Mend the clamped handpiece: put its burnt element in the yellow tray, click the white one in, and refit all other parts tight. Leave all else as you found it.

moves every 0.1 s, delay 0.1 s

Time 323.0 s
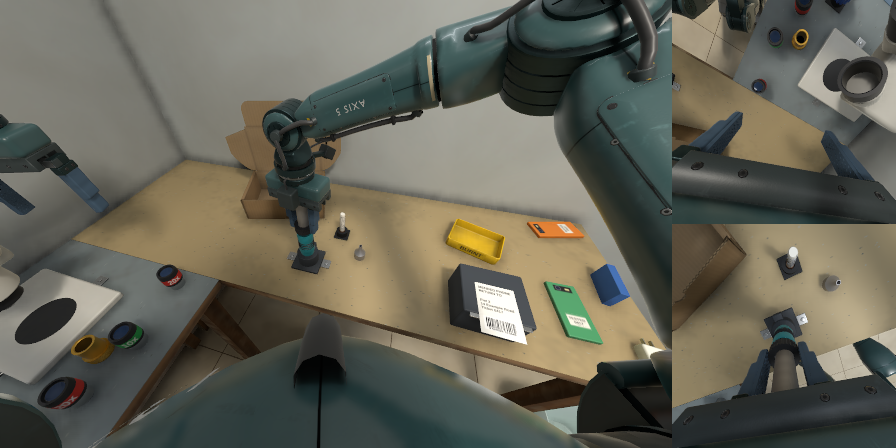C546 R484588334501600500594499466039e548507308 L390563318500600500400500495110e374507244 E497546

R500500497500447501500
R500500497500447501500
R501500497500446502500
R501500497499446501500e507508503
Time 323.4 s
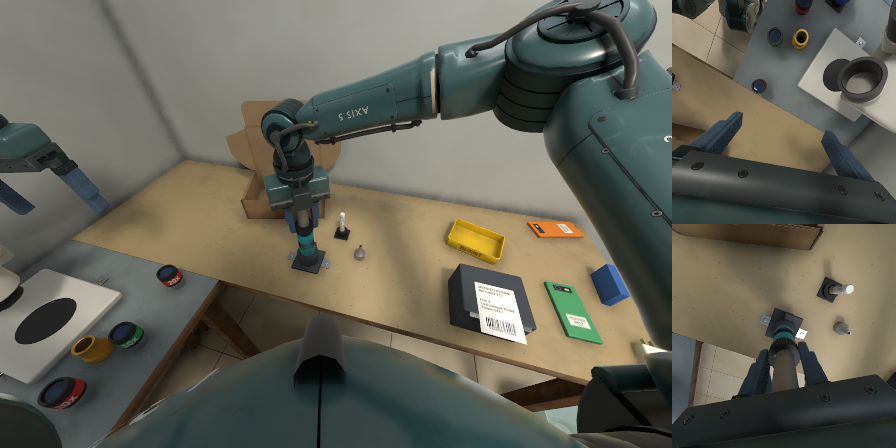C546 R483588334501600501591499542039e551512310 L390563318500600500400500495110e374507244 E497546

R501500497499447501500
R501500497499446501500
R501500498499447501500
R502500498499447500500
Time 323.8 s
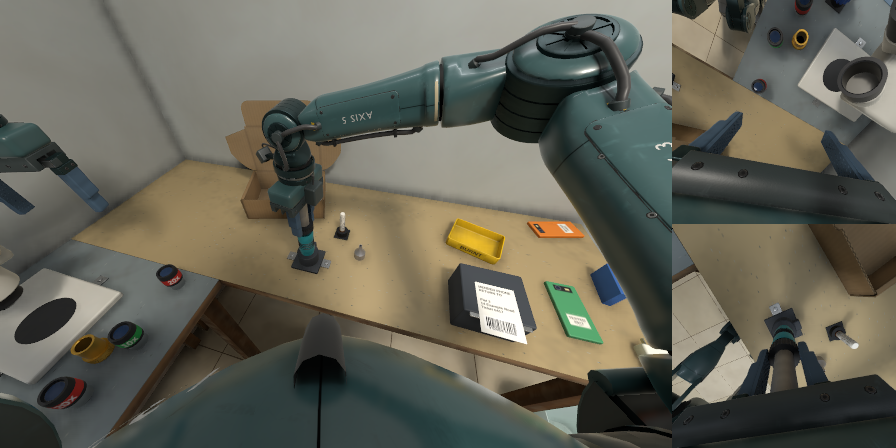C546 R483588334500600501534499594039e553515311 L390562318500600500400500495110e374507244 E497546

R502500498499447500500
R502500498499446500500
R502500498499447500500
R502500499499447500500e502507502
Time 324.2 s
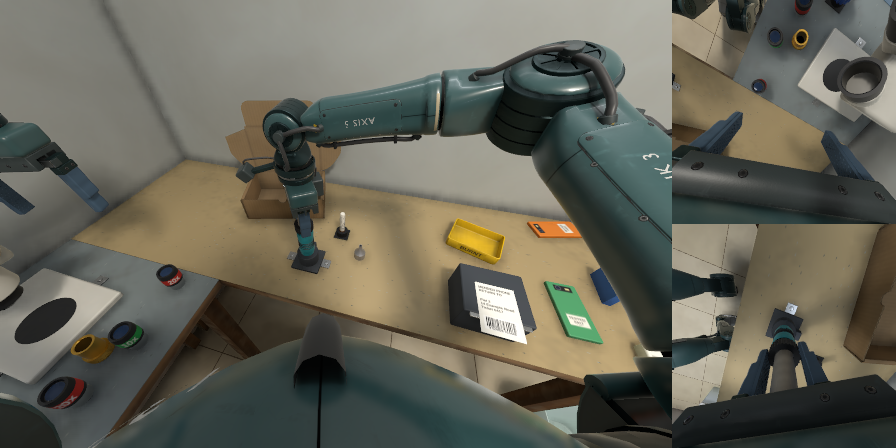C546 R483588334500600501458499591039e554520313 L390562318500600500400500495110e374507244 E497546

R502500499499447500500
R502500499499447500500
R501500499499446500500
R501500499500446500500
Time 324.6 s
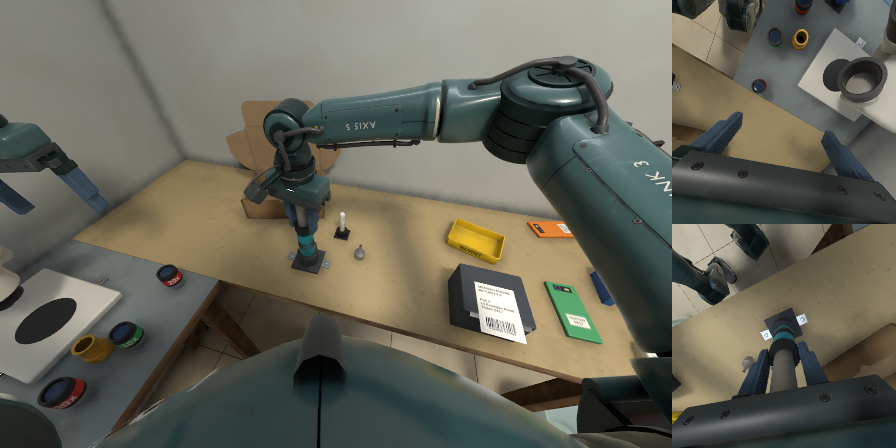C546 R483588334500600500407500536039e555523314 L390563318500600500400500495110e374507244 E497546

R501500499500447500500
R501500499499448500500
R501500499500448500500e500504501
R500500499500449501500
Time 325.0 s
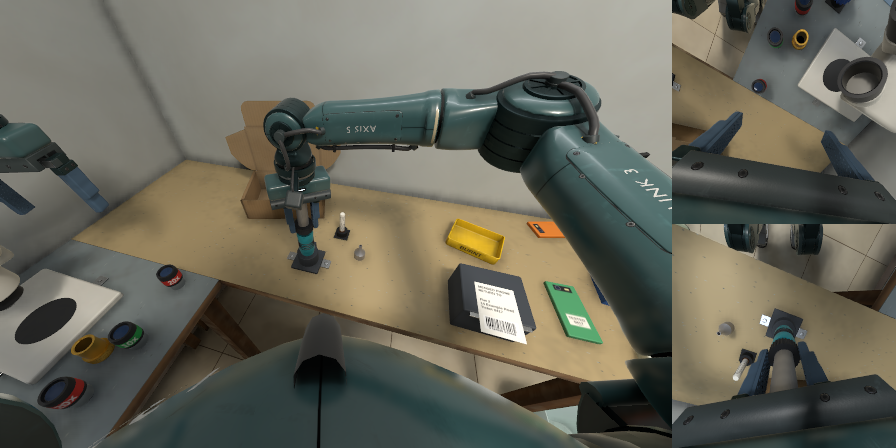C546 R484588334500600500409500459039e556526314 L390563318500600500400500495110e374507244 E497546

R500500499500456501500
R500500499500466501500
R500500499499480500500
R500500499499492500500
